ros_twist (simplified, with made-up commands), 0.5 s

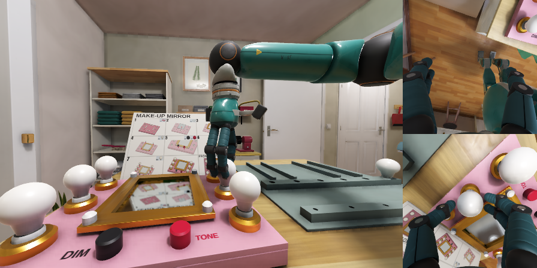R 449 -183 96, 0 0 -100, -66 75 0, 51, tips 0 -35 145, 12 33 146, -12 34 147. L 320 301 218, 0 0 -100, 0 -100 0, 126, tips 0 75 145, 12 -74 147, -12 -74 147. Base. Head -20 2. Camera 186 -31 177, 94 -34 -3, -34 -94 0

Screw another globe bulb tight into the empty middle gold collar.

right_twist: {linear: {x: -0.001, y: 0.001, z: 0.000}, angular: {x: 0.01, y: 0.02, z: 1.93}}
right_gripper: {position: 0.052}
right_thumb: {thumb_x: 0.000, thumb_y: 0.000, thumb_z: 0.000}
right_index: {index_x: 0.000, index_y: 0.003, index_z: 0.000}
right_middle: {middle_x: 0.000, middle_y: 0.000, middle_z: 0.000}
left_twist: {linear: {x: 0.000, y: 0.000, z: 0.000}, angular: {x: 0.00, y: 0.00, z: 0.00}}
left_gripper: {position: 0.126}
left_thumb: {thumb_x: 0.000, thumb_y: 0.000, thumb_z: 0.000}
left_index: {index_x: 0.000, index_y: 0.000, index_z: 0.000}
left_middle: {middle_x: 0.000, middle_y: 0.000, middle_z: 0.000}
cmd_vel: {linear: {x: 0.000, y: 0.000}, angular: {z: 0.000}}
head: {pan: 0.00, tilt: 0.00}
